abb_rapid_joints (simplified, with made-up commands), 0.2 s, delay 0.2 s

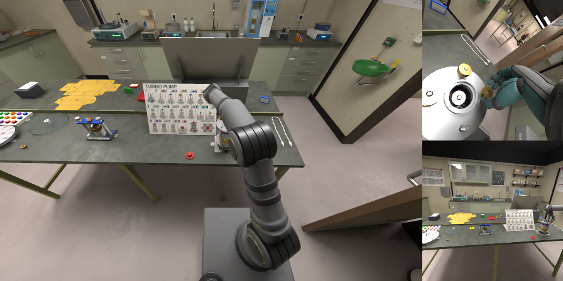R joints -27 32 -12 75 -33 84 110, 527 39 203, 0 -5 -100, 6 -100 5, 32, tips 13 17 105, 20 62 105, 5 62 105. Torso joints 570. Base. Head 0 50. Camera 17 160 688, 64 0 -77, 0 -100 0
MoveAbsJ [-27.0,32.4,-11.9,75.3,-32.6,84.3,109.6], v10, fine, tool0;
g_MoveTo 32.0;
Set_thumb [13.4,17.5,104.6];
Set_index [20.5,62.3,105.3];
Set_middle [4.6,61.8,105.1];
Set_torso [570.0];
Set_base [0.0,0.0,0.0];
Set_head [0.1,50.0];

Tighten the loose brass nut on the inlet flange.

MoveAbsJ [-20.1,9.6,-7.7,106.8,-39.7,39.3,67.4], v800, fine, tool0;
g_MoveTo 33.1;
Set_thumb [13.2,16.5,104.6];
Set_index [20.5,62.9,105.3];
Set_middle [5.6,62.2,105.1];
